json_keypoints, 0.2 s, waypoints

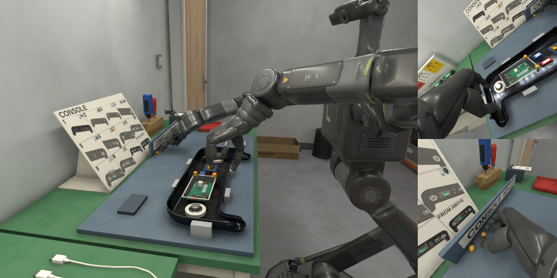R 741 -116 37, 58 16 -80, 26 -96 0, 14, tips 15 26 125, 16 67 125, 7 43 74, -10 40 66, -21 39 60. L 420 313 166, 0 0 -100, -100 0 0, 24, tips 15 -19 124, 15 -74 125, 6 -43 74, -10 -40 66, -21 -39 59. Base. Camera 357 876 428, 16 -93 -32, -98 -18 1
{"right": {"points": [670.9, -134.5, 132.5, 736.3, -99.4, 36.7, 745.1, -131.9, 36.8], "thumb": [15.2, 26.5, 124.6], "index": [15.6, 67.0, 125.5], "middle": [6.6, 43.2, 73.8], "ring": [-9.8, 39.8, 65.8], "little": [-21.0, 39.1, 59.7]}, "left": {"points": [420.3, 312.3, 286.2, 398.2, 312.8, 166.2, 442.6, 312.6, 166.2], "thumb": [15.3, -19.3, 124.2], "index": [15.1, -74.3, 125.0], "middle": [6.3, -43.3, 74.0], "ring": [-9.9, -39.9, 66.0], "little": [-21.5, -38.9, 59.4]}, "base": [0.0, 0.0, 0.000]}

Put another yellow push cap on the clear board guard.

{"right": {"points": [675.4, -133.7, 125.4, 740.4, -98.9, 29.3, 749.5, -131.2, 29.5], "thumb": [15.1, 27.4, 124.5], "index": [15.2, 65.8, 125.6], "middle": [6.6, 43.3, 73.7], "ring": [-9.9, 40.9, 64.6], "little": [-20.8, 39.0, 59.8]}, "left": {"points": [419.6, 312.7, 286.2, 397.7, 312.9, 166.1, 442.3, 313.3, 166.2], "thumb": [14.9, -18.7, 124.2], "index": [14.6, -73.9, 124.8], "middle": [6.2, -43.3, 74.1], "ring": [-9.9, -40.1, 65.2], "little": [-21.3, -39.5, 58.5]}, "base": [-0.1, -0.3, -0.001]}
